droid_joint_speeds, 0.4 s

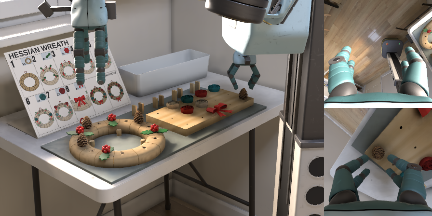R joints -50 4 69 95 48 -80 -66, -45 -566 86, 0 0 -100, 100 -5 0, 39, tips 18 -27 131, 19 28 131, -19 28 131, -19 -28 131. L joints 120 69 -106 110 104 -98 131, 427 306 443, 0 0 -100, 0 -100 0, 112, tips 19 66 131, 19 -66 131, -19 -66 131, -19 66 131. Torso joints 810. Base. Camera 341 1297 754, -4 -93 -37, -100 5 -1

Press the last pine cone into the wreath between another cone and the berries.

[0.06, 0.02, -0.06, -0.16, -0.04, 0.12, -0.04, 0.64, 0.000, 0.000, 0.000, 0.000, 0.000, 0.000, 0.000, 0.000, 0.000, 0.000, 0.000, 0.000, 0.00, 0.00, 0.00, 0.00, 0.00, 0.00, 0.00, 0.00, 0.000, 0.000, 0.000, 0.000, 0.000, 0.000, 0.000, 0.000, 0.000, 0.000, 0.000, 0.000, 0.000, 0.000, 0.000, 0.000]
